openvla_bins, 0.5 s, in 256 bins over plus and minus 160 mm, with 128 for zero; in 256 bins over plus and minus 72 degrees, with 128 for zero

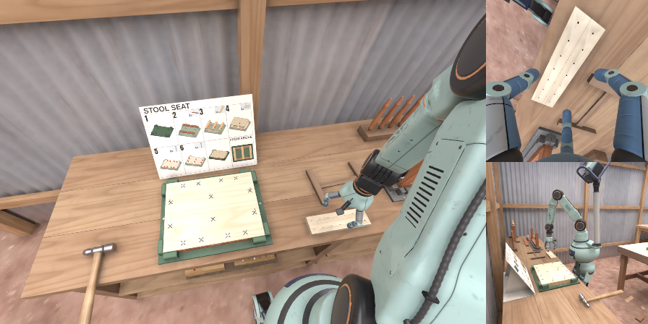R 343 161 726, 0 58 81, -17 -80 57, 95, tips 0 -56 147, 48 28 147, -48 28 146. Base. Head -10 54. Camera 1552, 0 -58 -81

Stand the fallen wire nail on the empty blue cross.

128 127 126 128 128 128 190 128 121 130 134 131 130 123 131 130 128 128 128 128 128
